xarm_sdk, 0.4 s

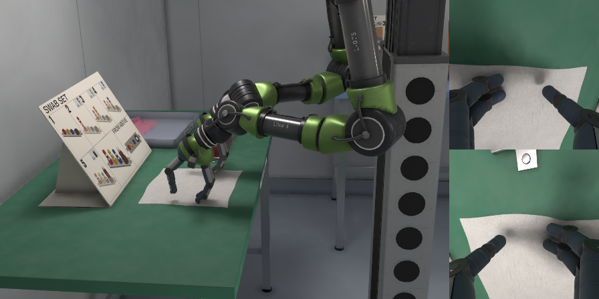R 420 -87 27, 27 -1 -96, -96 5 -27, 51, tips 0 -33 146, 12 38 147, -12 32 147. L 430 109 26, 27 -1 -96, 96 -5 27, 50, tips 0 33 145, 12 -35 146, -12 -32 146. Base. Camera 144 1398 595, 13 -93 -33, -99 -13 -4
right.set_servo_cartesian([419.5, -87.1, 26.9, -164.5, 0.1, -93.1])
right.set_gripper_position(345)
right.move_thumb(0.0, -33.2, 145.5)
right.move_index(11.5, 37.6, 146.7)
right.move_middle(-11.5, 32.4, 146.5)
left.set_servo_cartesian([429.7, 108.6, 26.1, 164.0, -0.2, 87.3])
left.set_gripper_position(335)
left.move_thumb(0.0, 33.3, 145.4)
left.move_index(11.5, -35.2, 146.4)
left.move_middle(-11.5, -31.8, 146.5)
base.move(0.0, 0.0, 0.0)

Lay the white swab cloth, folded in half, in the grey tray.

right.set_servo_cartesian([427.2, -88.2, 19.6, -177.7, 0.0, -92.9])
right.set_gripper_position(313)
right.move_thumb(0.0, -32.9, 145.2)
right.move_index(11.5, 27.1, 146.4)
right.move_middle(-11.5, 32.3, 146.6)
left.set_servo_cartesian([437.5, 108.7, 20.2, 177.5, 0.0, 87.4])
left.set_gripper_position(315)
left.move_thumb(0.0, 32.9, 145.9)
left.move_index(11.5, -29.4, 146.3)
left.move_middle(-11.5, -31.3, 146.6)
base.move(0.2, -0.1, 0.0)
